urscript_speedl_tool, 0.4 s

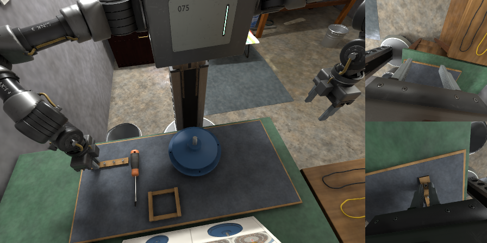R -352 637 269, 0 100 0, -16 0 99, 13. L 423 476 385, 0 100 0, 16 0 -99, 69. Base. Camera 672, -3 81 58, 100 4 0

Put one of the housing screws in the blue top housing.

speedl(in_tool([0.000, -0.001, -0.012, 0.00, 0.00, 0.00]), a=5) # right
rq_move(254) # right
speedl(in_tool([0.000, 0.000, 0.000, 0.00, 0.00, 0.00]), a=5) # left
rq_move(94) # left
set_base([0.000, 0.000, 0.000])
